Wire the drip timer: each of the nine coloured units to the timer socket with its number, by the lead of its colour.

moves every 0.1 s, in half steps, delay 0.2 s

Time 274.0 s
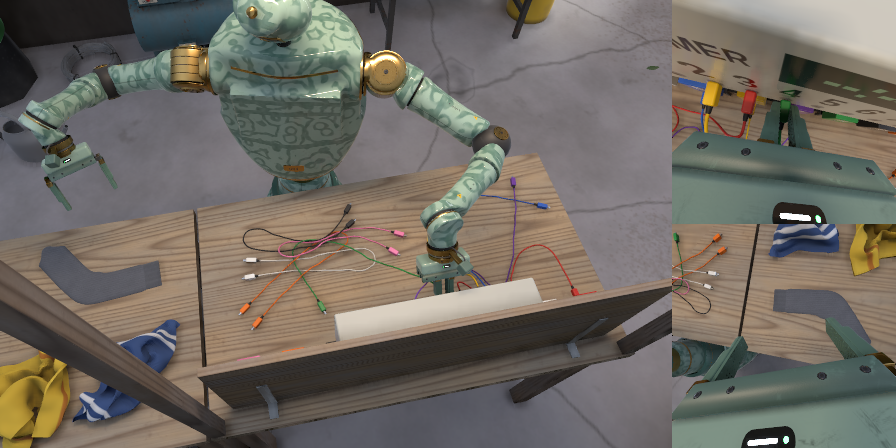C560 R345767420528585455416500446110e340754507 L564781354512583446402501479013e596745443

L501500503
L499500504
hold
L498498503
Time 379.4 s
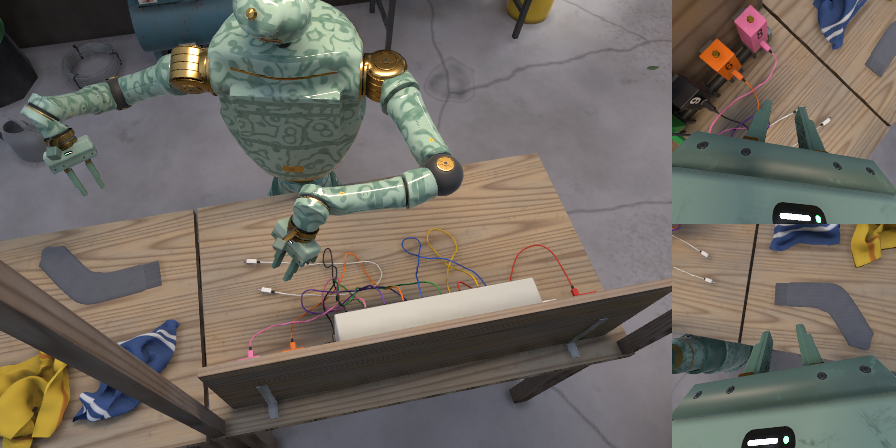C560 R345767426528585456415500448034e344763506 L465776372460586469440500580033e557727408

L459602521499574497500
L474610514498564496500
L484614509498554496500
L491598506499538497500
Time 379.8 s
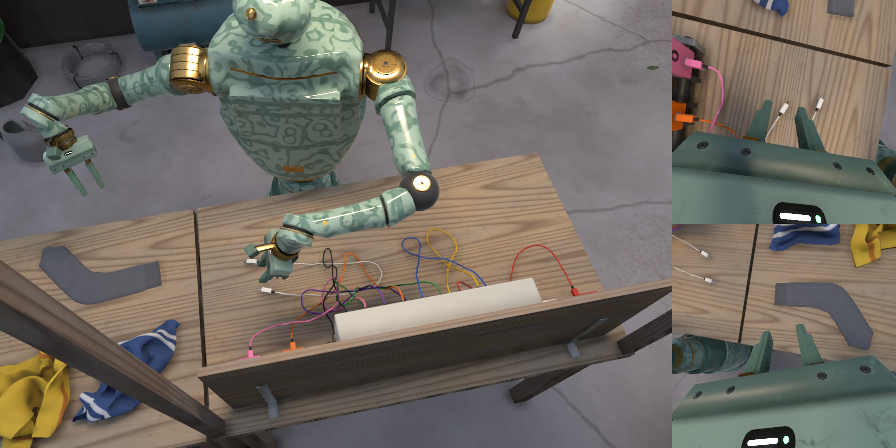C560 R344767425528585456415500448034e344763506 L452797379452588499497500600033e543745407

L498570503498520499500
L500542500498510499500
L503524499
L500510500
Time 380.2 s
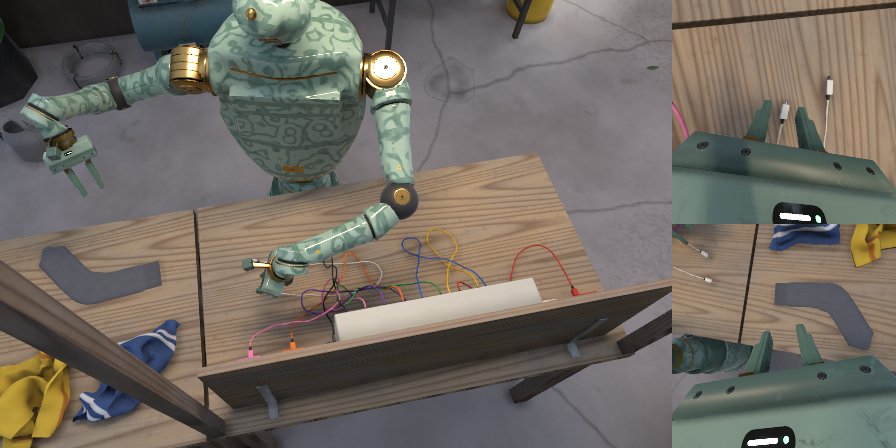C560 R344767425528585456415500448034e344763506 L450814380454588510520500598033e537753409

hold
hold
hold
hold
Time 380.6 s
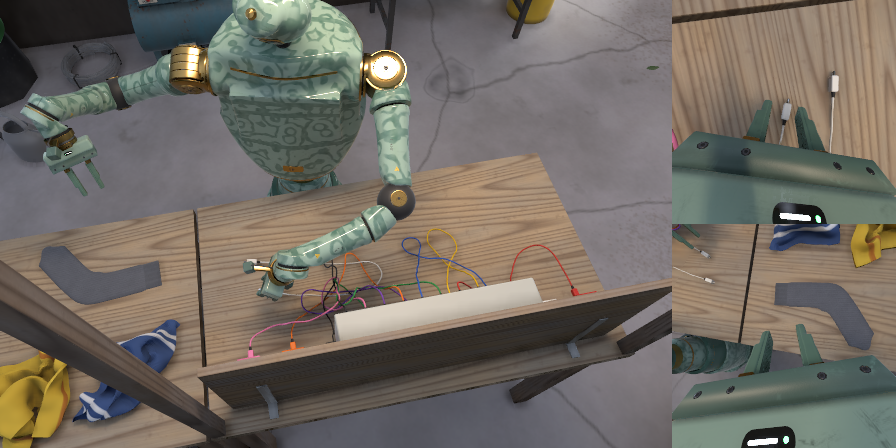C560 R345767426528585456415500448034e344763506 L450817380455589510522500598033e536755410

hold
L503530509497500491494
L508560517495500482500
L504560515496500485500
L502540504
L502524501
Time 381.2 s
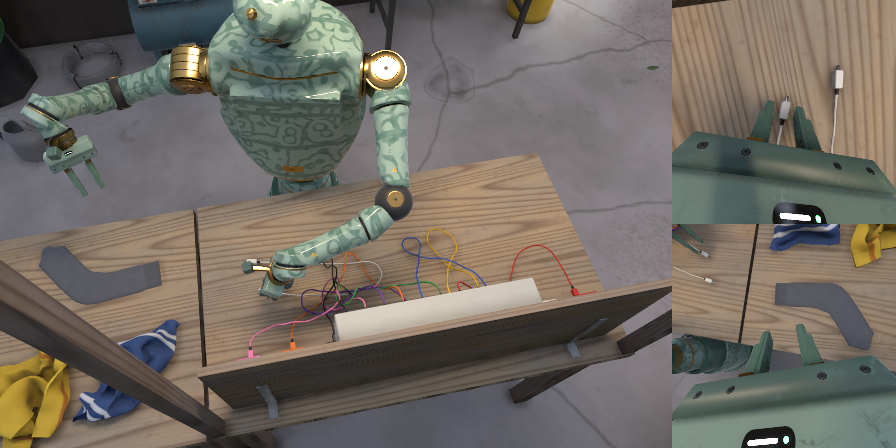C560 R344767426528585456415500448034e344763506 L451826382462592509522500598027e533758411

L502514501
L502504501
hold
L500500500500500500472
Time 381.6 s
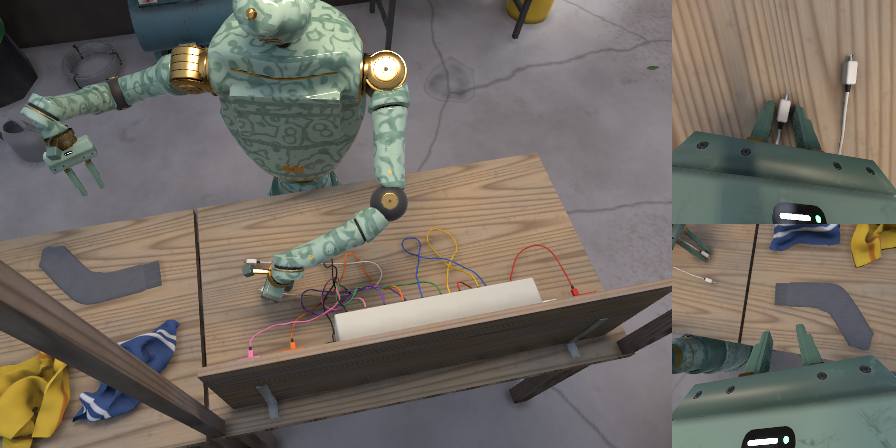C560 R345767426528585456415500448034e344763506 L451830382463593508522500598027e532760411

hold
L500498500
hold
hold
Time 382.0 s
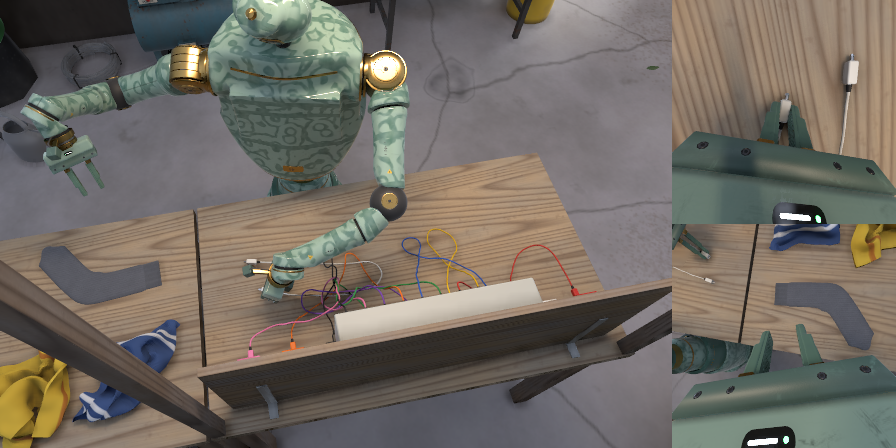C560 R345767426528585456415500448034e344763506 L451830382463593508522500598013e532760411

hold
L507476500e511482491
L513452499e525468485
L521426502
L527408511502494501500
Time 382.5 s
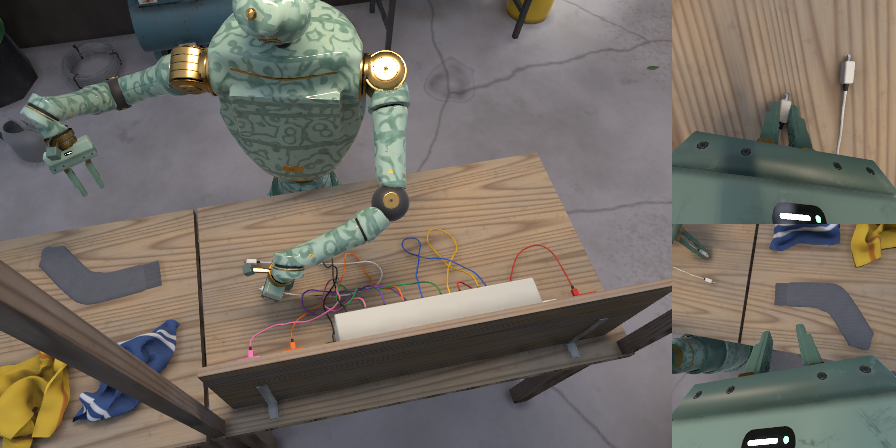C560 R344767425528585456415500448034e344763506 L452825382463593507522501598012e535756410

L535404541502482504500
L542412573503468507500
L548418596502460508500
L548422603503456507500
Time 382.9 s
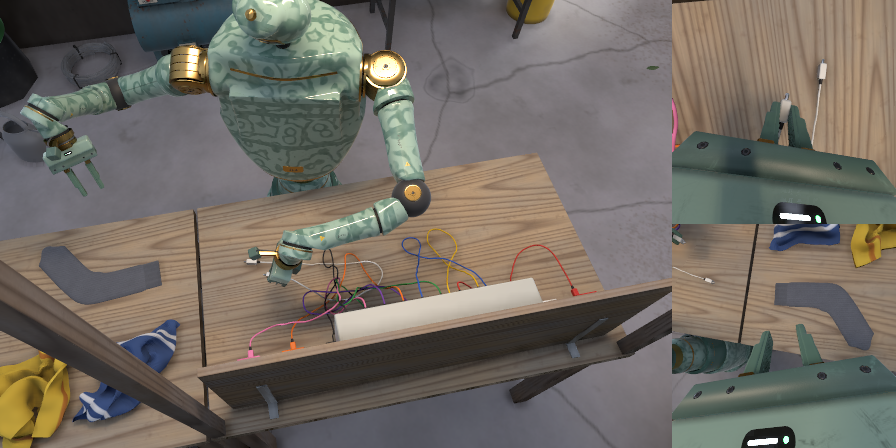C560 R344767425528585456415500448034e344763506 L459807390460592502509501600012e550746409

L551426603503456507500
L559426591502454504500
L578434553505454496500
L595444509508456488500
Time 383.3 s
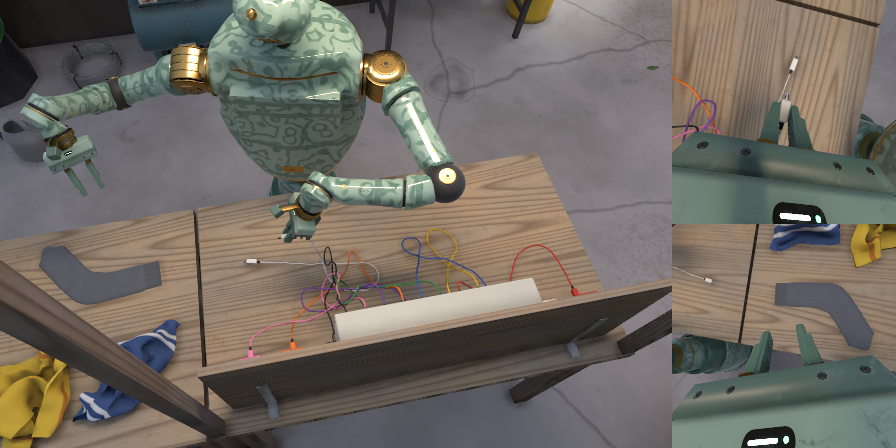C560 R344767426528585456415500448034e344763506 L469792408457590490480501598012e563739412

L605458470506458487500
L611470447503460492500
L613480437501462498500
L612482431498462503500
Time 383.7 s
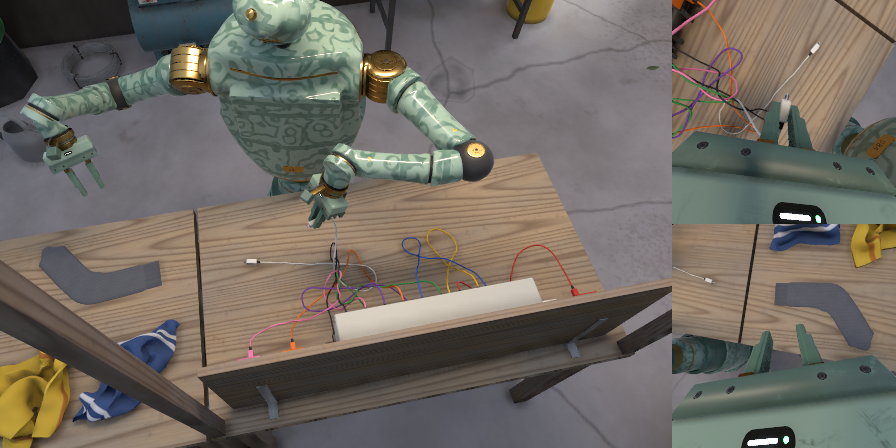C560 R344767425528585455415500448034e344763506 L489781408467593481450501587012e577727418

L610482425490460510500
L598484424483458515500
L565492440479462517500
L529496457479470517500
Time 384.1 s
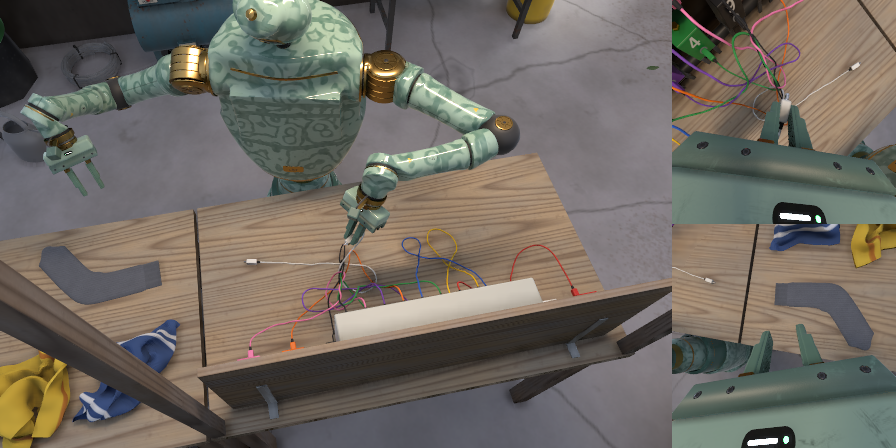C560 R345767426528585455415500448034e344763506 L512778393470590468428500569013e594725436

L507498478486484510500
L501498496495494504500
hold
hold
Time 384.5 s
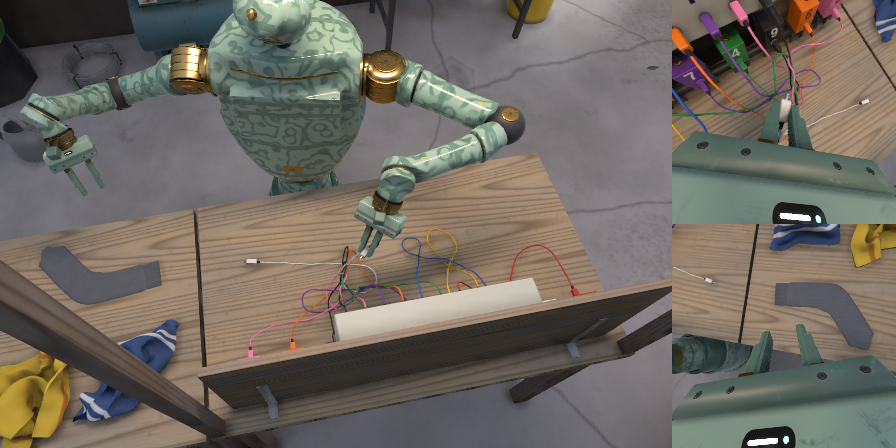C560 R345767426528585456415500448034e344763506 L518777386469582452416500555013e599728445

hold
B500500501
B500500510
B500500527
B500500545
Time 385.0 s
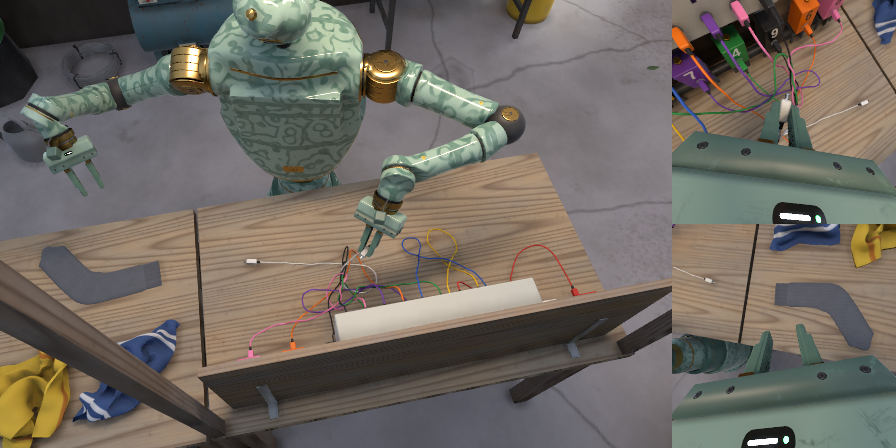C560 R345767425528585456415500447034e344763506 L518777386469582452416500554013e599728445

B500500557
B500500562
B500500558
B500500548
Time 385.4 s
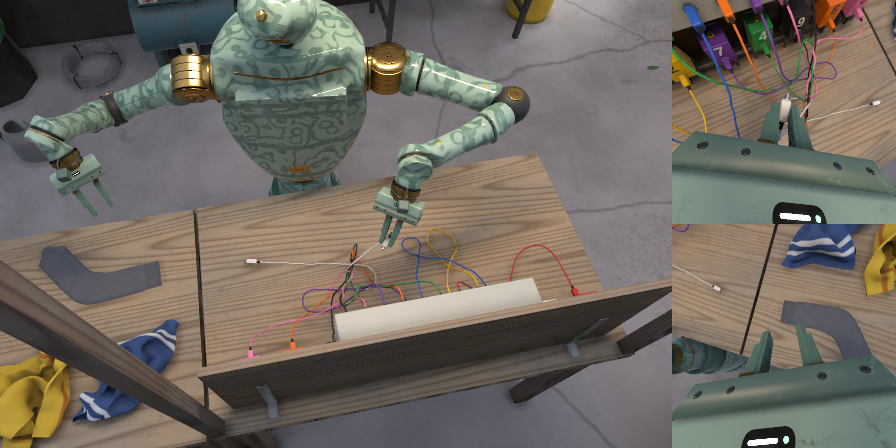C560 R356767408534585460423500436034e344763491 L534777394476582448409500542013e605728461

B500500531
B500500514
hold
hold
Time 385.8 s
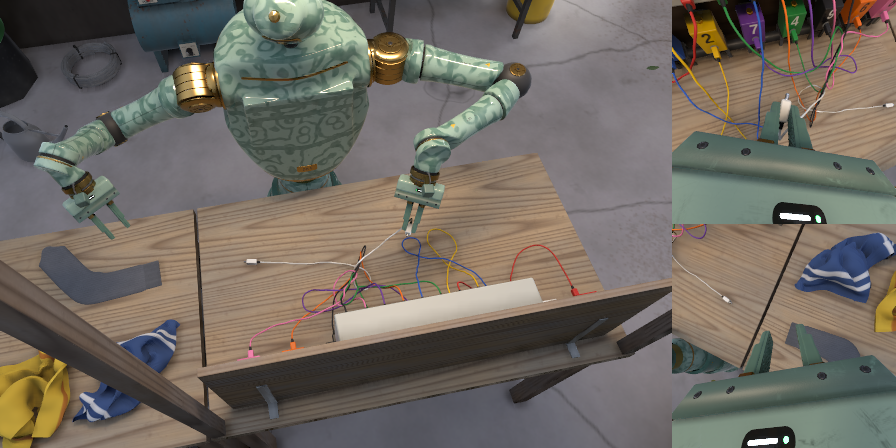C560 R369767395538585464432500427034e346763473 L546777402482582446405500531013e609728480

hold
hold
L524490490503492499500
L549478475504482498500
